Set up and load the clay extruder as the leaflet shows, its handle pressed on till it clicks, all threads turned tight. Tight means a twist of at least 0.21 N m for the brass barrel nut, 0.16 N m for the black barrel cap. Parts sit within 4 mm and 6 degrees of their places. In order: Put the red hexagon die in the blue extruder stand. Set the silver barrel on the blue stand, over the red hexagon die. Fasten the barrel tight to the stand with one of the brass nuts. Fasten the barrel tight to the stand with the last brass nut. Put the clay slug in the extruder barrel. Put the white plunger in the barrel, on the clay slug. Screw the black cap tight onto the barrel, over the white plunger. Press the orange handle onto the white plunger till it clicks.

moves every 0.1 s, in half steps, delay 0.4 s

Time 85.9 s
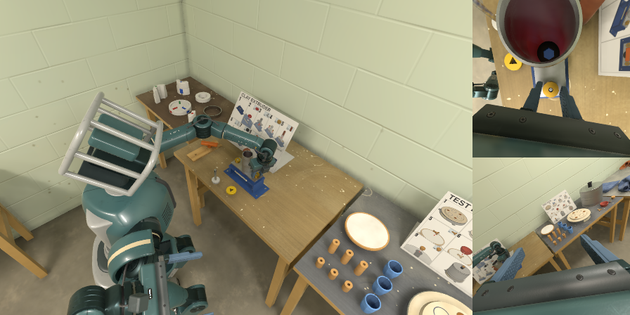C544 R488644302590530531526520406110e427694251 L530732459484597517587505549031e468670474

L502500501488580513496
L500500500484598518500
L502500501483606520500
L502500501482610521500
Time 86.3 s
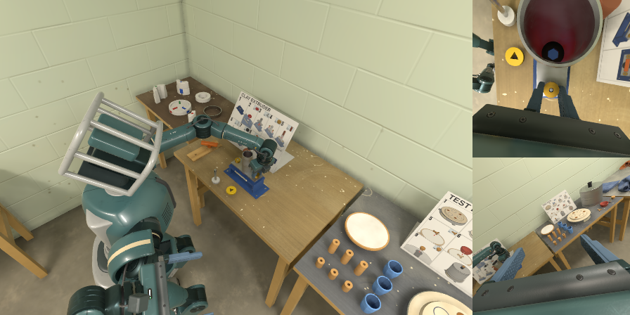C544 R488644302590530531526520406110e427694251 L530732459484597518587505550028e468670474

L500500500484612521500
L500500500484612521500
L500500500484612521500
L500500500483610520500
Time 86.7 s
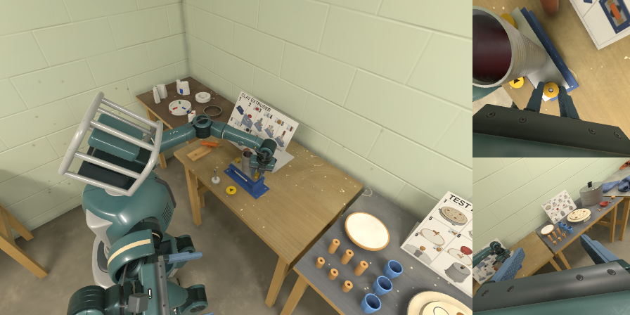C544 R488644302590530531526520406110e427694251 L530732459485597517598517492029e468670474

L500500500483610520500
L500500500483610520500
L500500500484610521500
L500500500483608520500
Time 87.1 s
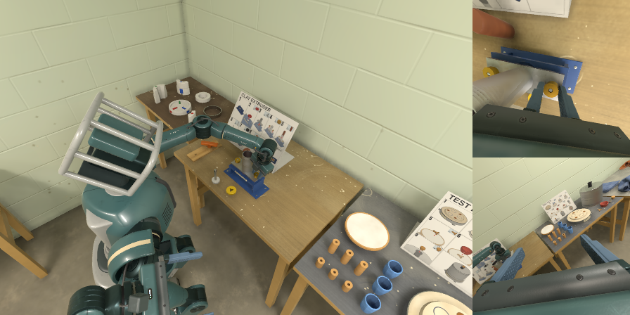C544 R488644302590530531526520406110e427694251 L530732459485597518551523417029e468670474

L500500500483610520500
L500502500483610520500
L502502501484610518500
L502500501483610520500
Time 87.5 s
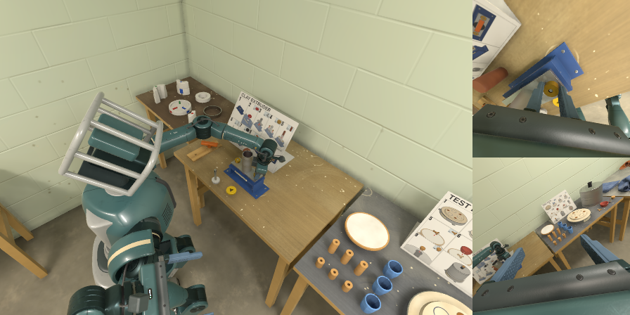C544 R488644302590530531526520406110e427694251 L530732459484597518475513404029e468671474

L500500500483610520500
L502500501482608521500
L502500501482610521500
L502500501483610520500
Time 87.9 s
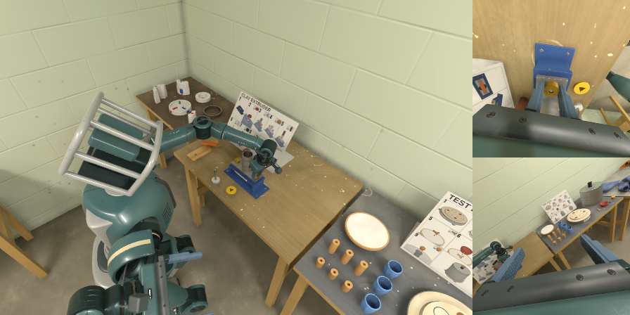C544 R488644302590530531526520406110e427694251 L530732459485597518414496450028e468671474

L502500501483610520500
L502500501484610521500
L502500501484610521500
L502500501484610521500
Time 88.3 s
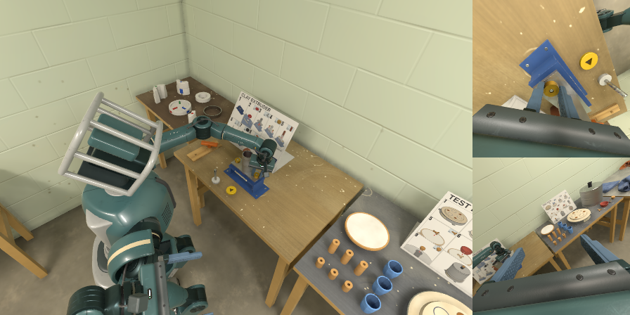C544 R488644302590530531526520406110e427694251 L530732459485597517405481526029e468671474

L500500500484606518500
L500500500486590515500
L500500500489568512500
L500500500494540508500
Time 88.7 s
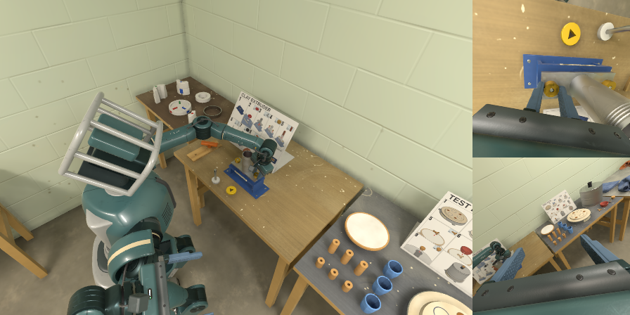C544 R488644302590530531526520406110e427694251 L530732459484597517455477586029e468672474

hold
hold
hold
L502502501501490498512
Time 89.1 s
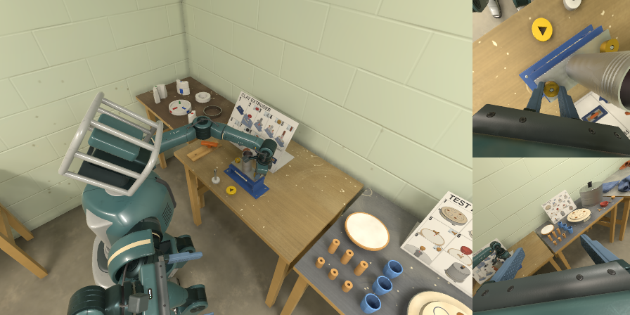C544 R488644302590530531526520406110e427694251 L530732459485597517508484598029e468672474

L500502500504478495500
L500500500509452492500e502492497
L500498500511430488500
L500498500514412485500
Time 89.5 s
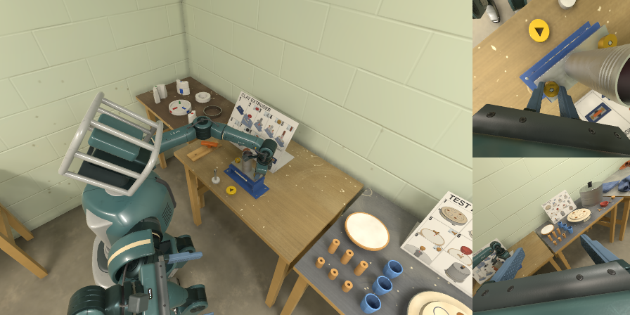C544 R488644302590530531526520406110e427694251 L530732459484597517515485598029e468672474

L500500500515404484500
L500500500516400482500
L500500500516400482500
L500500500514398481500
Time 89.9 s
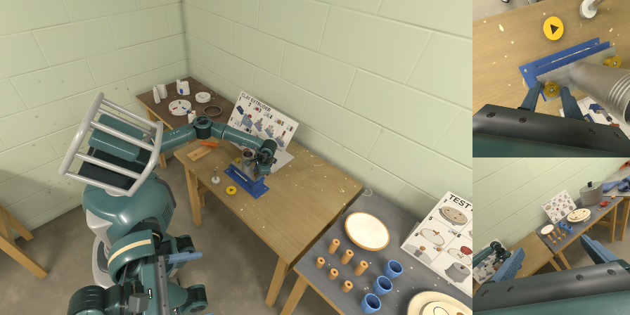C544 R488644302590530531526520406110e428694251 L530732459484597518476479595040e468671474

L500500500514398481500
L500500500516400482500
L500500500516400482500
L500500500516398482500
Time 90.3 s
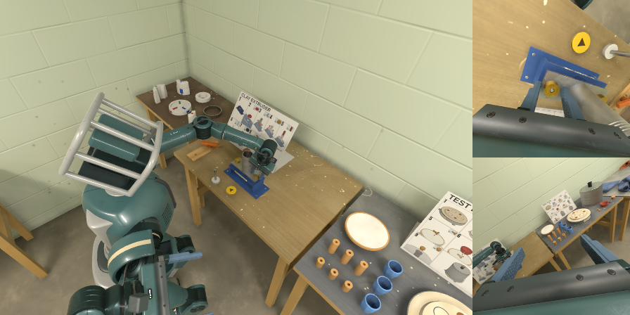C544 R488644302590530531526520406110e428694251 L530732459484597518418477552040e468671474

L500500500515402484475
L500500500511428488500
L500500500506458492500
L500500500501494498500
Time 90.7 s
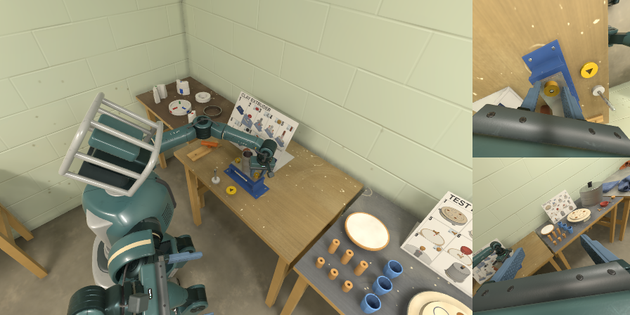C544 R488644302590530531526520406110e428694251 L530732459485597518401486492040e468671474

L502500501496522505500
L502500501491554508500
L502500501488576513500
L502500501485584516500
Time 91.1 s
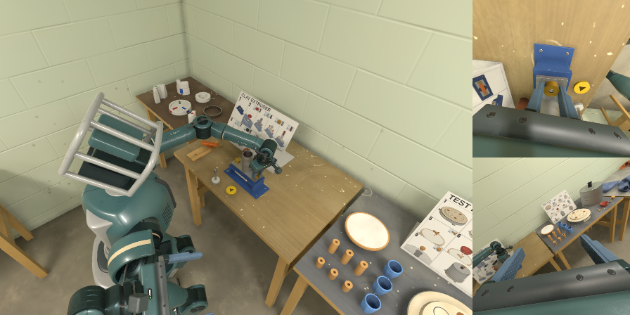C544 R488644302590530531526520406110e428694251 L530732459484597517419497441028e468671474

L502500501487582518500
L502500501487580518500
L502502501488578519500
L502502501490578517500
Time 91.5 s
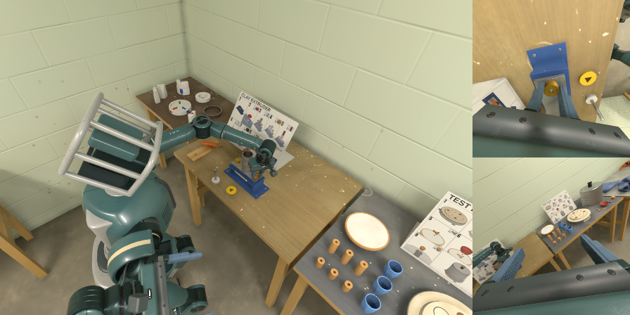C544 R488644302590530531526520406110e428694251 L530732459486597518403490478028e467671475

L502502501490580517500
L500502500488580516500
L500502500489578514500
L500502500490566513500
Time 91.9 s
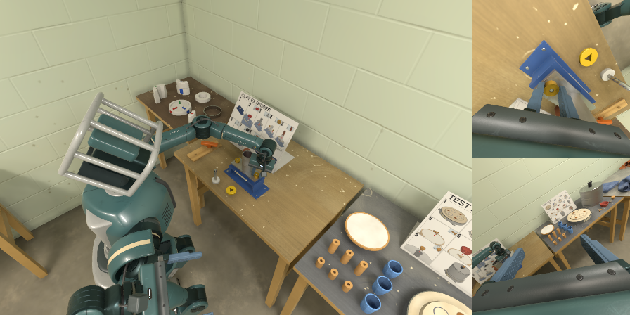C544 R488644302590530531526520406110e428694251 L530732459485597517407480532028e467671475

L500502500493548510500
L500502500495528506500
hold
hold
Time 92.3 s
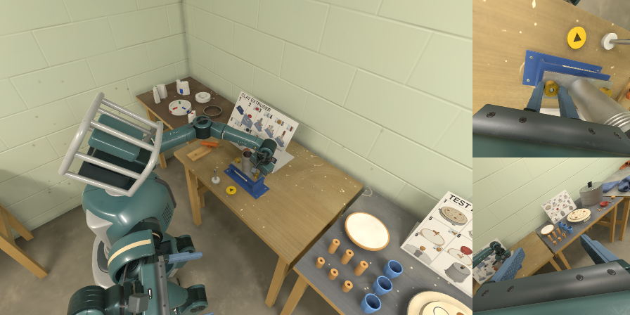C544 R488644302590530531526520406110e428694251 L530732459485597517434477572029e467671474

L500502500502506501514
hold
hold
hold
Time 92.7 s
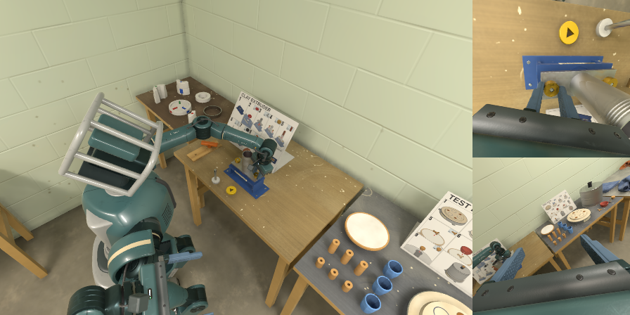C544 R488644302590530531526520406110e428694251 L530732459485597517451478584029e468671474

L500500500499500502500
hold
hold
hold
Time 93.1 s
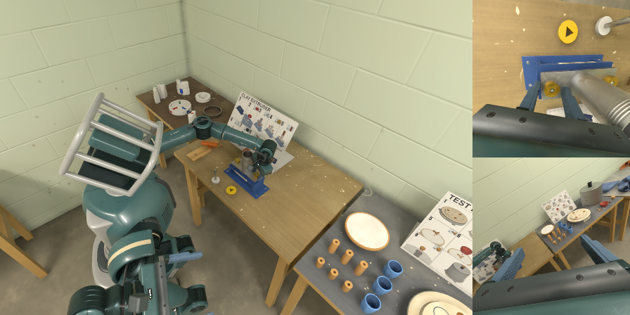C544 R488644302590530531526520406110e428694251 L530733459485597518453477585043e468671474

L502480497
L504458495
L506432495
L505418494
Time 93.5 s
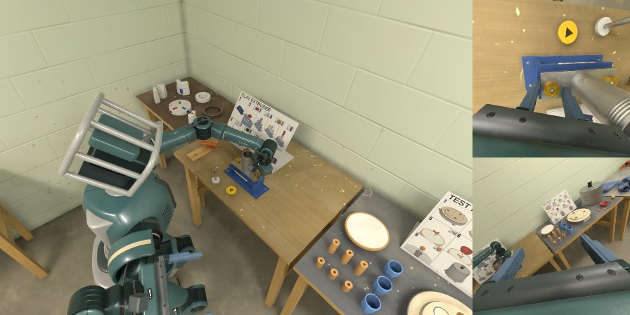C544 R488644302590530531526520406110e428694251 L530733459484597517453477585043e468672474

L504404495
L501400498
L500404500
L498418499500500500500e495446484
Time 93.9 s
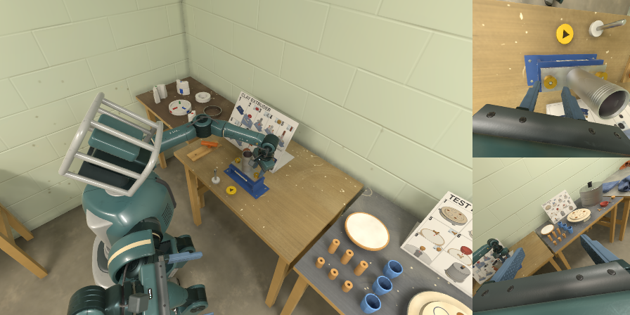C544 R488644302590530531526520406110e428694251 L531723458484597517453477585043e468668473

L498438499e495450484
L500456500
L500480500
hold
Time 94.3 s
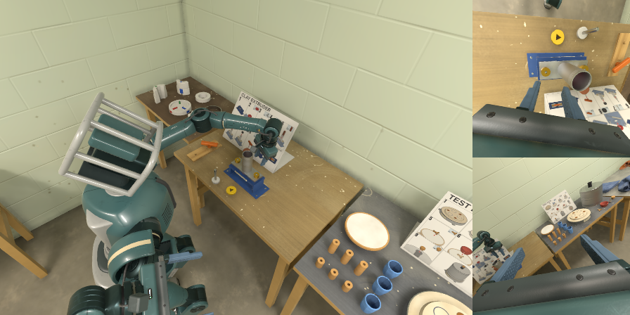C544 R488644302590530531526520406110e428694251 L531703457484597517453477585043e468658470

hold
hold
B500502498
B499505496
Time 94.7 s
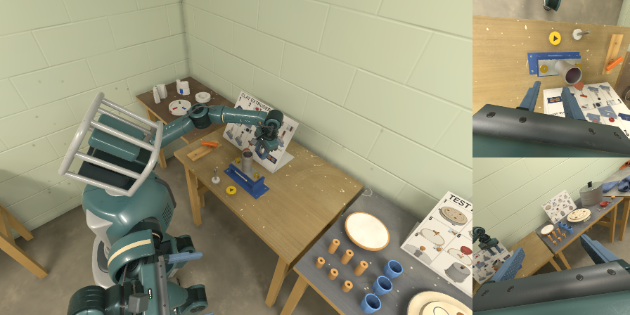C544 R488644302590530531526520406110e427694251 L531695457484597517453477585043e468651468

B497509492
B496513489
L499498502 B495517485
B494520482
B493524479
L500500500 B493527476
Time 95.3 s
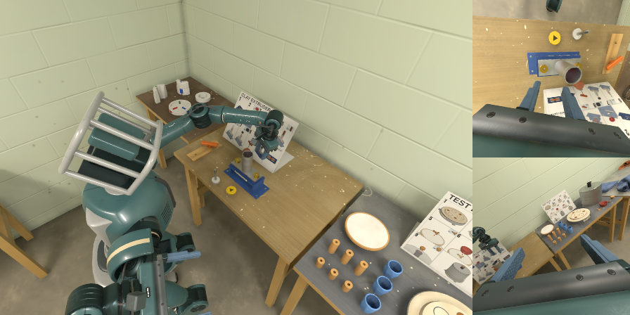C544 R487644302591530530525520405110e425694252 L531695457484597518454477586043e468651468

B492530474
B492532472
B491534470
B490536467
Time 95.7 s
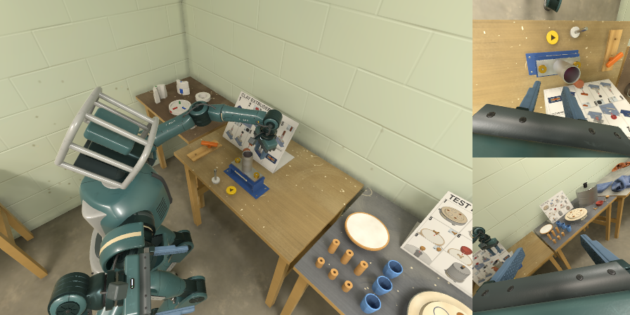C544 R478644305592530526520520404110e414694259 L530695458485597519458477588043e467651472

B490538466
B490539465
B489540465
B489541464
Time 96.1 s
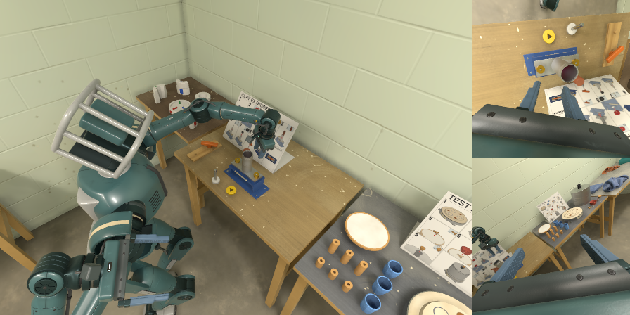C544 R466644311594530519514520403110e397694270 L529695459487597520465477591043e468651479

B489541464
B490541464
B490540465
B490539465
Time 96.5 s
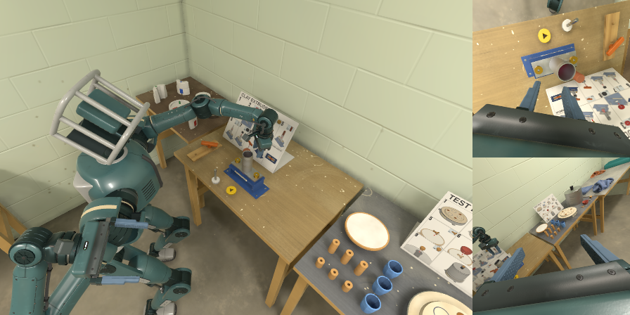C544 R448644320595530509503520402110e377694286 L528695461489597521475477594043e468651486

B490538466
B490536468
B490534470
B491531473
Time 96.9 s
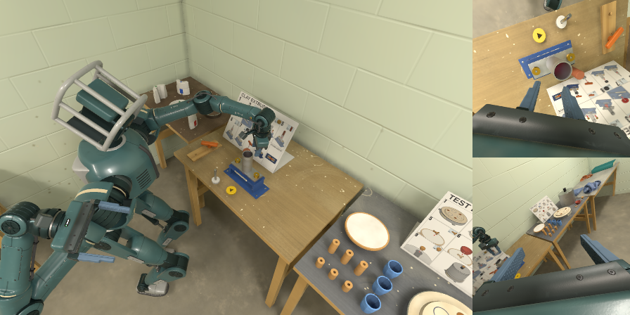C544 R433644331596530499492520402110e358694304 L526695463491597522485477596043e470651494

B492529475
B493526477
B494523479
B495519482
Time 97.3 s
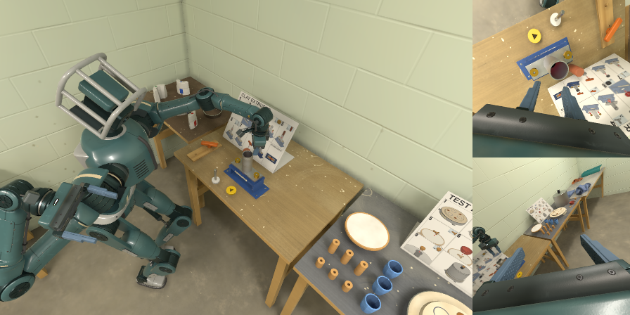C544 R420644342595530490483520403110e343694323 L525695465493597523494477597043e472651501

B496516486
B496512489
B497508493
B499504496
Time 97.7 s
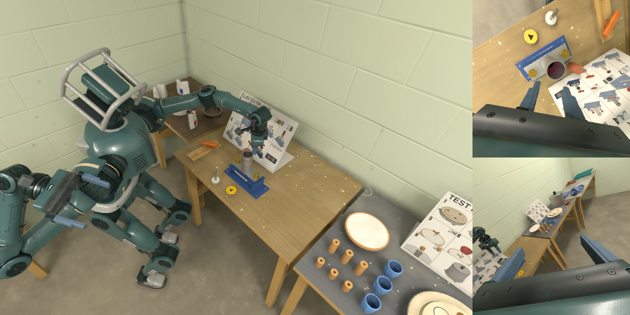C544 R412644351594530484477520405110e333694337 L524695466495597523500477597043e474651506

hold
hold
hold
hold
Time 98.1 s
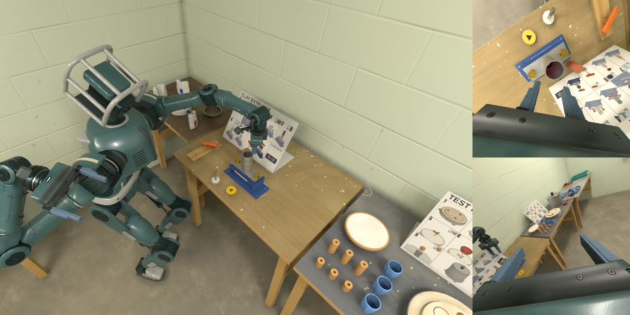C544 R407644356593530480473520406110e328694344 L524695467496597523504477597043e475651508

hold
L506508515499486494500
L512516531497470488500
L514522545493452482500
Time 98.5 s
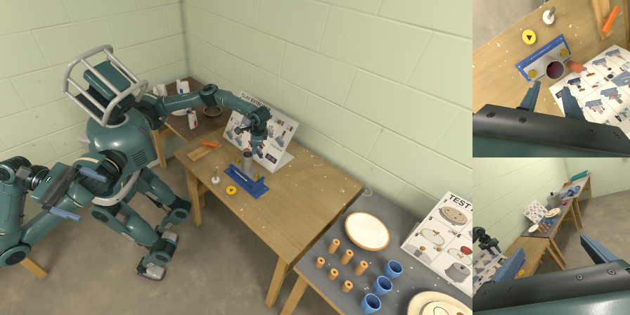C544 R407644356593530480473520406110e328694344 L524695467496597523504477597043e475651508

L510526550489438477500
L508530553487422473500
L505530554484412471500
L502528551480406473500
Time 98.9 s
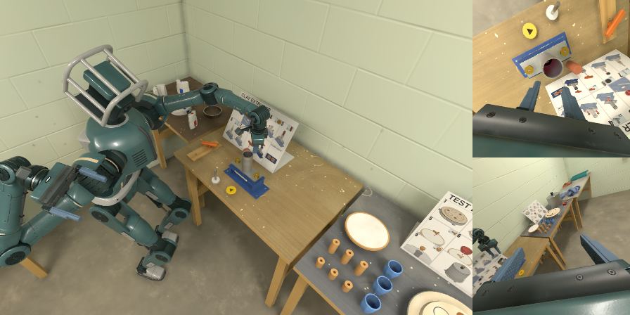C544 R407644356593530480473520406110e328694344 L526697471498598521489479597043e475652512

L499528549476404475529
L497528545474404478500
L493528542471406479500e471514576
L492528541469406482500e465510574
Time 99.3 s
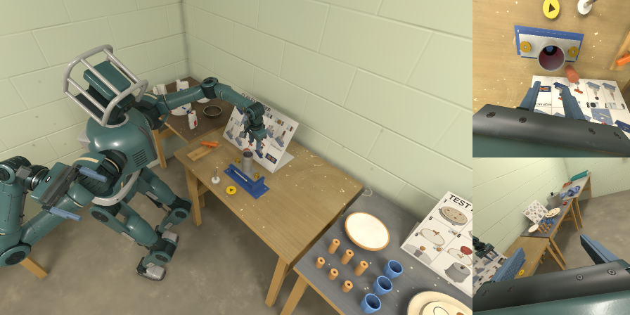C544 R407644356593530480473520406110e328694344 L527703482508599514436495576043e474654529

L491528543468406483500e463514570
L489528542464406485500
L486530542461408489500
L483534542459408492500
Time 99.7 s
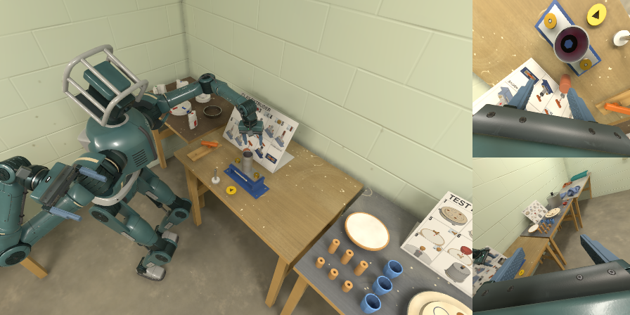C544 R407644356593530480473520406110e328694344 L526709491519598503403518518070e469657546

L481536543458412493500
L477538538461422496500
L475538531464436498500
L476536519473454500500
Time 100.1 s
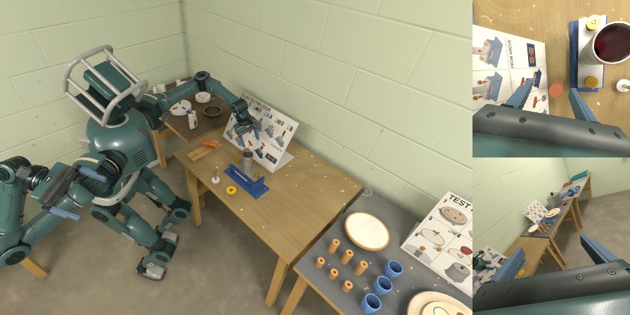C544 R407644356593530480473520406110e328694344 L523715500530595494417523450072e460661560

L481528508483470500500
L489516502490484500500
hold
hold
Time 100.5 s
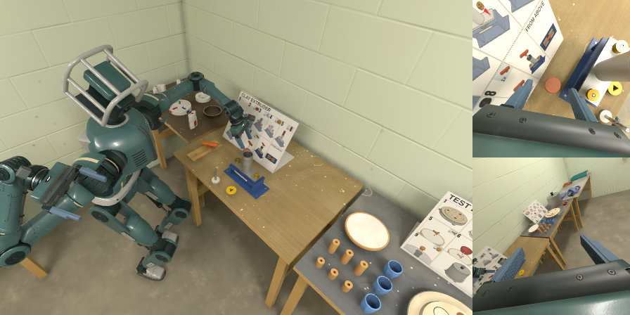C544 R407644356593530480473520406110e328694344 L518723507538592486455505411072e450668572

hold
L505514496
L510528493502500501484
L513540492
